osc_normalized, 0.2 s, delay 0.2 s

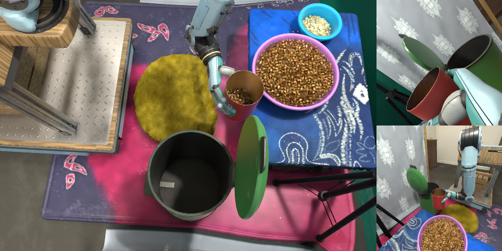R 793 -145 408, 88 -46 -11, -46 -89 0, 96, tips 14 -10 123, 20 108 122, 4 105 125, -13 106 121, -28 106 101. Camera 665 -537 1235, -3 33 -94, 100 6 -1

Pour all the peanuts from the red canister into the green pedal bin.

[-0.189, -0.180, 0.110, -0.028, 0.140, -0.124, -0.80, 0.000, -0.007, 0.000, 0.000, 0.000, 0.000, 0.000, 0.000, 0.000, 0.000, 0.000, 0.000, 0.000, 0.000, 0.000]
